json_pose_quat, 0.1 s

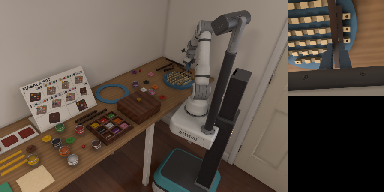R 317 -437 961, 1 0 -100, -26 -97 0, 11. Base. Camera -231 1211 1859, 42 -70 -58, -84 -54 5
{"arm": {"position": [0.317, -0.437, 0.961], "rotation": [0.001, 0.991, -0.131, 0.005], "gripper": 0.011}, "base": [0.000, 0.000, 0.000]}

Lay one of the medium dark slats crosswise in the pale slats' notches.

{"arm": {"position": [0.311, -0.419, 0.948], "rotation": [-0.002, 0.991, -0.130, 0.004], "gripper": 0.000}}
